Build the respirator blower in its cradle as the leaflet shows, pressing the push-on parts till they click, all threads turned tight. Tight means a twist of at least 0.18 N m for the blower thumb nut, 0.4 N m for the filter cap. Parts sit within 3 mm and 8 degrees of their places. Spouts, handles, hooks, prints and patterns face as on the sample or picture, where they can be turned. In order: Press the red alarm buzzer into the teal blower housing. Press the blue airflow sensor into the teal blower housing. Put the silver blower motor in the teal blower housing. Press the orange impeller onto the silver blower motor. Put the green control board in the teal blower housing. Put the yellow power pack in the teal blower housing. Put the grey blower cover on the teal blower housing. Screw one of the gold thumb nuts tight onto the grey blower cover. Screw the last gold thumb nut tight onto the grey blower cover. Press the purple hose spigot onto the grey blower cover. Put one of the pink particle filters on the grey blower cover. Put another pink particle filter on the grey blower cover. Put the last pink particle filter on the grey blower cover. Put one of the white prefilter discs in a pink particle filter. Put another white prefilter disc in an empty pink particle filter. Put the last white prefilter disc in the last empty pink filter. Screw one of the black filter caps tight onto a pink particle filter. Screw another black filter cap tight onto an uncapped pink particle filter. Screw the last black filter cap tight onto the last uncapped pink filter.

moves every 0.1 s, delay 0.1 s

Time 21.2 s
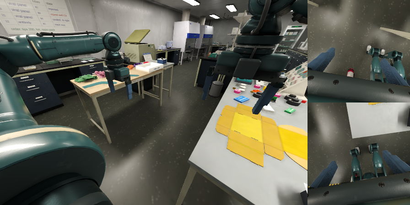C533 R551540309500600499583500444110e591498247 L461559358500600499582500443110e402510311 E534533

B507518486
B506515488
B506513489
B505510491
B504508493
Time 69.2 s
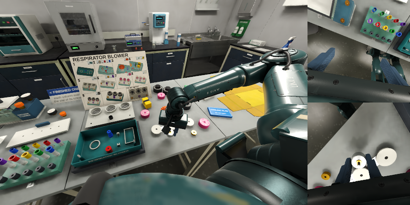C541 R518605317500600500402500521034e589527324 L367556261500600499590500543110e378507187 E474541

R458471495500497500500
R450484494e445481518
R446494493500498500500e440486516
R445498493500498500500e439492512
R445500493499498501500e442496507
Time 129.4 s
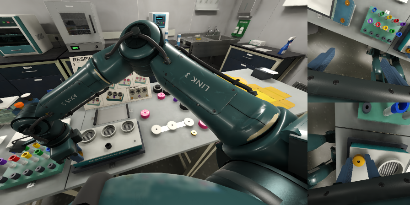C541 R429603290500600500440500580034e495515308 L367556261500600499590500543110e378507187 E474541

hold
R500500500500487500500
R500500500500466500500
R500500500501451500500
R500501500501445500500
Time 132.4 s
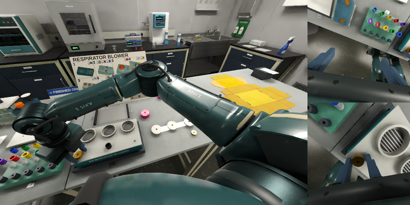C541 R429603290500600500505500600033e498536318 L367556261500600499590500543110e378507187 E474541

R500500500500478500500
R500500500
hold
R500500500500501500483
hold
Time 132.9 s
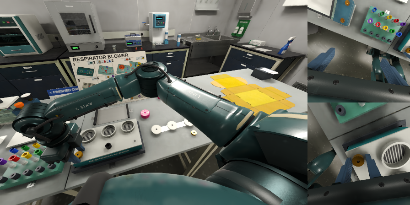C541 R429603290500600500486500599031e498536318 L367556261500600499590500543110e378507187 E474541

hold
hold
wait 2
R500500500500523500500e499495499
R500500500500546500500
R500500500500554500500
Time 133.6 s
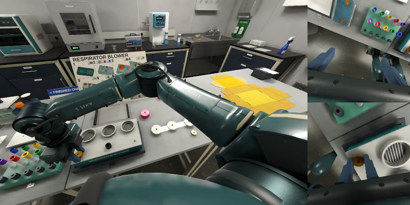C541 R429603290500600500500500600025e498536317 L367556261500600499590500543110e378507187 E474541

R500500501500555500500
R500500501500556500500
R500500501500556500500
R501500502500556500500
R501500502500556500500
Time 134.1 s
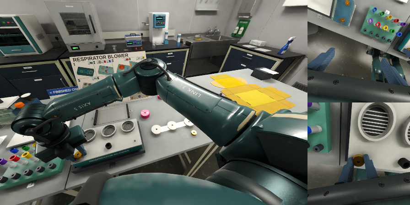C541 R429603290500600500585500553025e498534317 L367556261500600499590500543110e378507187 E474541

R501500502499556500500
R501500502499555500500e502492500
R502500502500556500500
R502500502501556500500
R502500502500555500500
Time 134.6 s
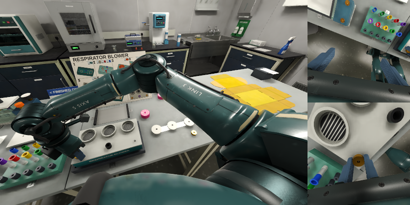C541 R429603290500600499589500454025e498531316 L367556261500600499590500543110e378507187 E474541

R503500502500555500500
R503500501500556499500
R503500501500556499500
R503500501499556499500
R503500500499556499500
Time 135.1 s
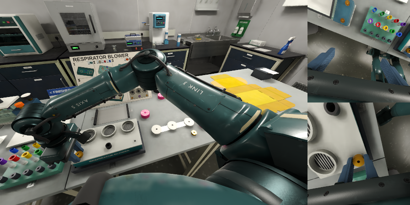C541 R429603290499600500496500400025e497527315 L367556261500600499590500543110e379507187 E474541

R503500500499556499500
R503500500499556499500
R503500500499555499500
R503500500499555500500
R502500500499556500500
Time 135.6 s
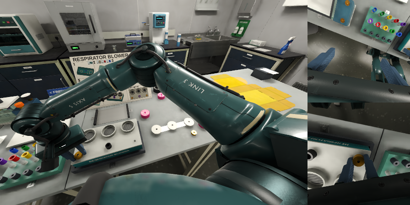C541 R429603290500600500412500452025e497524314 L367556261500600499590500543110e379507187 E474541

R502500500499556500500e498487494
R502500500499556500500
R501500499499556500500
R501500499500555500500
R501500500500551500500
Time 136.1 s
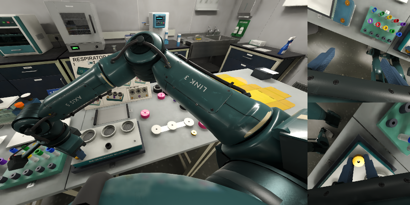C541 R429603290500600500414500551025e495518310 L367556261500600499590500543110e378507187 E474541

R500500500500533500500
R500500500
R500500500500502500500
hold
hold
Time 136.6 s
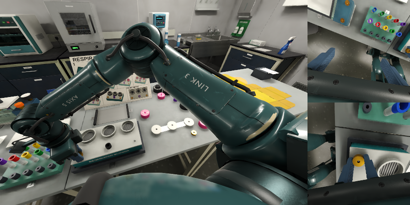C541 R429603290500600500440500580025e495516309 L367556261500600499590500543110e378507187 E474541

R500500500500500500510
R500500500500500500508
hold
hold
R500500500500496500500
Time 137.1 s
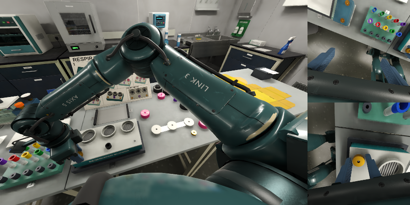C541 R429603290500600500440500580033e495516309 L367556261500600499590500543110e378507187 E474541

R500500500500477500500
R500500500500456500500
R500500500500446500500
R500500500500444500500
R500501500500445500500
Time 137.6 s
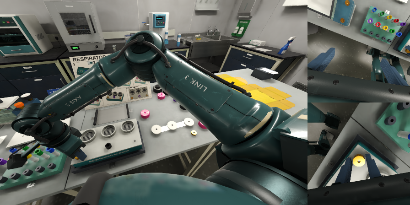C541 R429603290500600500404500528033e496519311 L367556261500600499590500543110e378507187 E474541

R500500500501445500500
R500500500501444500500
R500500500501444500500
R500500500500444500500
R500500500500444500500
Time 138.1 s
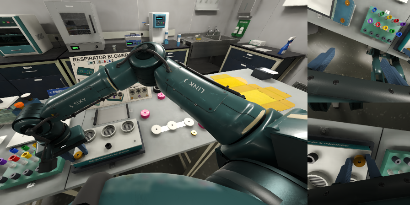C541 R429603290500600500434500425033e497525315 L367556261500600499590500543110e378507187 E474541

R500500500500444500500
R500500500501445500500
R500500500501445500500
R500500500501444500500
R500500500500444500500
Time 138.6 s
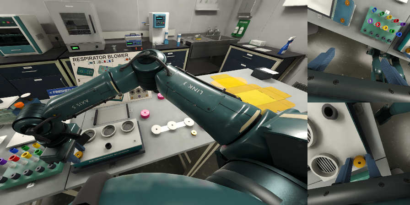C541 R429603290500600500531500405033e498529316 L367556261500600499590500543110e378507187 E474541

R500501500500444500500
R500501500500444499500
R500500500501445500500
R500500500500445500500
R501500500500444500500
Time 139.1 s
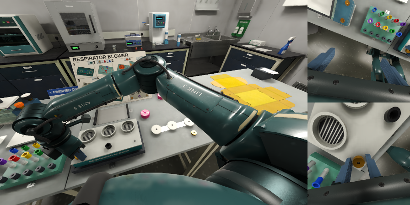C541 R429603290500600500597500478033e498533317 L367556261500600499590500543110e378507187 E474541

R500500500500444500500
R500500500501445500500
R500500500501445500500
R500500500500444500500
R500500500500444500500e500499500
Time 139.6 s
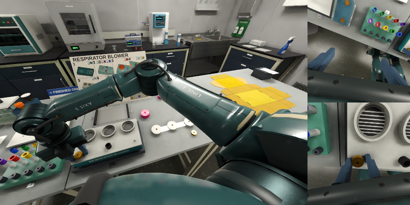C541 R429603290500600500576500565033e498535317 L367556261500600499590500543110e378507187 E474541

R500500500501445500500
R500500500501444500500
R500500500500448499500
R500500500500468499500
R500500499500488500500
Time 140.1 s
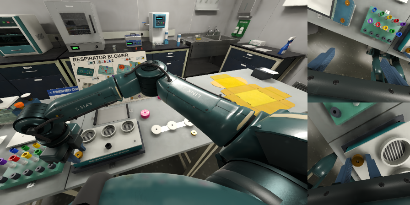C541 R429603290500600500487500599033e498536317 L367556261500600499590500543110e378507187 E474541

hold
R500500500500500500482
hold
hold
hold
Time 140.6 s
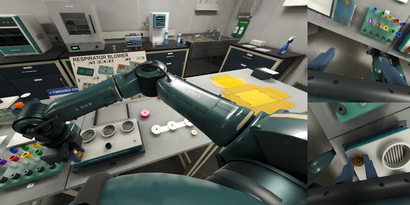C541 R429603290500600500485500599024e498536317 L367556261500600499590500543110e378507187 E474541

hold
hold
R500500500500523500500
R500500500500546500500
R500500501500555500500
R500500501500556500500
